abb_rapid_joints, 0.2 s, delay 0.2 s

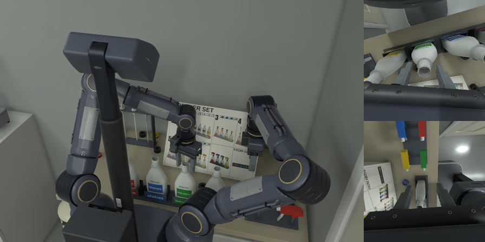R joints -68 -26 -54 113 -40 90 107, 299 -330 1136, 0 0 -100, -100 -4 0, 52. L joints -25 44 37 100 -38 68 -120, 323 -90 1043, -1 1 -100, 34 94 0, 52. Torso joints 572. Base. Camera -577 -304 1891, 80 20 -57, 24 -97 -1
T_ROB_R: MoveAbsJ [-67.7,-26.1,-54.4,113.2,-40.2,89.8,107.5], vmax, fine, tool0;
T_ROB_R: g_MoveTo 52.1;
T_ROB_L: MoveAbsJ [-24.5,43.5,36.8,100.1,-38.1,67.9,-120.1], vmax, fine, tool0;
T_ROB_L: g_MoveTo 51.8;
Set_torso [571.6];
Set_base [0.0,0.0,0.0];

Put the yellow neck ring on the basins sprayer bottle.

T_ROB_R: MoveAbsJ [-67.7,-26.1,-54.5,113.1,-40.2,89.8,107.5], vmax, fine, tool0;
T_ROB_L: MoveAbsJ [-24.0,40.0,38.0,95.7,-33.9,74.3,-119.9], vmax, fine, tool0;
Set_base [0.1,0.1,0.0];
